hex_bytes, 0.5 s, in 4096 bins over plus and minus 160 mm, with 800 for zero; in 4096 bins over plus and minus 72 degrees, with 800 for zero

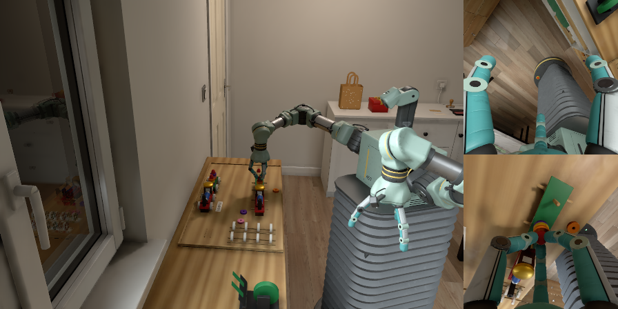R 136 816 1654, 0 100 0, 99 0 -16, 12, tips 0 -14 145, 13 7 145, -12 7 145. L 406 566 836, 0 100 0, -96 0 29, 142, tips 0 82 147, 71 -41 147, -71 -41 147. Base. Camera 1697, 0 39 92, 100 0 0

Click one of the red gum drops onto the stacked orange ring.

7EF812901800800800FF780080080080080080080080080080B7EA802800800800000800800800800800800800800800800800800
